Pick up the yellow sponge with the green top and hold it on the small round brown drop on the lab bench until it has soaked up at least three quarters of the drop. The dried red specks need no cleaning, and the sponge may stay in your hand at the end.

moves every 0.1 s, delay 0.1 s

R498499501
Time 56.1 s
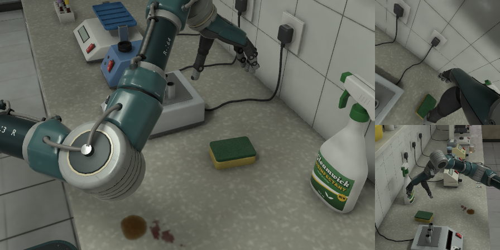C539 R517603426499600500592501539096t515488623i521606624m504606625r487607622l472604602e468593348

R499500500500498500500t500505501i500495501m500495500r500495500l500497502
R500501498500496500500
R502504494500491500500t500504501i500495501m500495500r500495500l500497502
R503507491500486499500t500505501m500499500l500498501
R505511488500481499500t500510502i500495501m500499500
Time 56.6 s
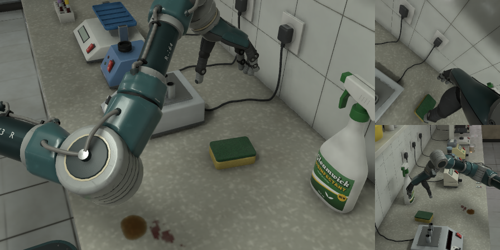C539 R518604424499600500588501547093t515493624i521600626m504601625r488601622l472601604e468594346

R506513486500477500500t500501500i500500499m500499500
R506514486500474500500t500497499i500501499
R506515486500473500500m500499500
R506517487500473499500i500501500
R505519488500474499500
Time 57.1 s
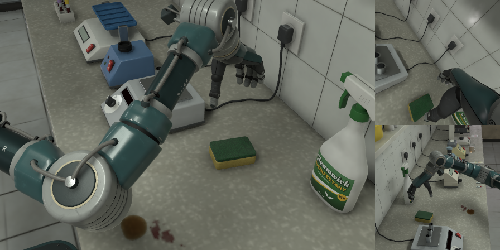C539 R521612417499600500560501580090t515495624i521599625m504600625r488600622l472600605e464599339

R504520490500474500500
R504520491500473500500
R503521493500473499500
R502522495500473499500
R500522497499474500500e506506513
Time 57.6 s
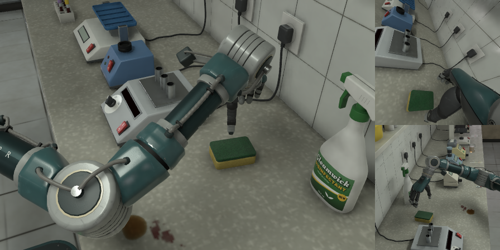C539 R524623412500600500517500598091t515494624i521599625m504600625r488600622l472600605e464604340

R500522498499475500500e507504515
R499519500500478499500e507503514
R499516500500483500500
R499514500500489500500
R499512500
